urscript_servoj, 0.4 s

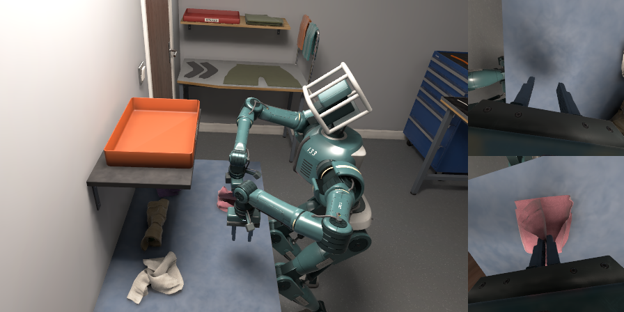R joints 107 -1 -107 86 -73 85 -102, 410 42 77, 0 -18 -98, -6 98 -18, 5. L joints 126 69 -122 115 -78 88 -51, 394 329 115, 0 1 -100, 100 -5 0, 45. Torso joints 253. Base. Camera 488 1167 1028, -5 -83 -56, -100 2 6
servoj([1.8707, -0.0098, -1.8696, 1.5037, -1.2680, 1.4785, -1.7726]) # right
rq_move(243) # right
servoj([2.1979, 1.2063, -2.1225, 2.0053, -1.3669, 1.5308, -0.8920]) # left
rq_move(151) # left
set_torso([0.253])
set_base([0.000, 0.000, 0.0000])

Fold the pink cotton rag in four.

servoj([1.8156, -0.1531, -1.9330, 1.3585, -1.2868, 1.5380, -1.7840]) # right
rq_move(255) # right
